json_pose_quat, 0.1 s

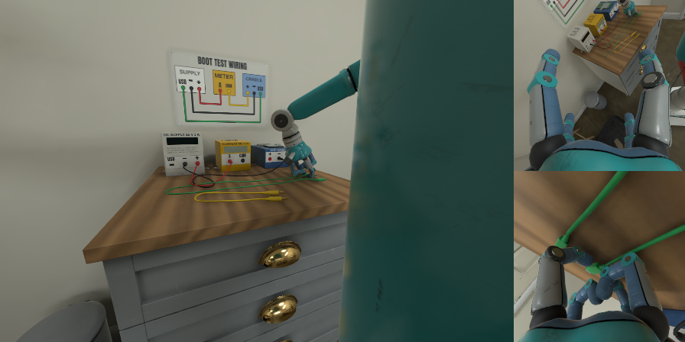R 284 -663 4, -31 -33 -89, 72 -69 1, 26, tips 0 -20 111, 7 0 74, 0 20 111, -5 0 74. L 384 127 428, 26 -79 -55, -87 -45 23, 126, tips 0 73 123, 73 0 123, 0 -73 123, -73 0 123. Base. Head -58 13. Camera 127 -79 156, 52 -83 -23, -85 -53 0
{"right": {"position": [0.284, -0.663, 0.004], "rotation": [0.095, 0.895, 0.379, -0.214], "gripper": 0.026, "thumb": [0.000, -0.020, 0.111], "index": [0.007, 0.000, 0.074], "middle": [0.000, 0.020, 0.111], "ring": [-0.005, 0.000, 0.074]}, "left": {"position": [0.384, 0.127, 0.428], "rotation": [0.328, 0.778, -0.411, 0.343], "gripper": 0.126, "thumb": [0.000, 0.073, 0.123], "index": [0.073, 0.000, 0.123], "middle": [0.000, -0.073, 0.123], "ring": [-0.073, 0.000, 0.123]}, "base": [0.000, 0.000, 0.000], "head": [-1.011, 0.230]}

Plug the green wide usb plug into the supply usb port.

{"right": {"position": [0.284, -0.663, -0.001], "rotation": [0.096, 0.895, 0.379, -0.213], "index": [0.092, 0.000, 0.111], "ring": [-0.095, 0.000, 0.110]}, "head": [-1.010, 0.230]}
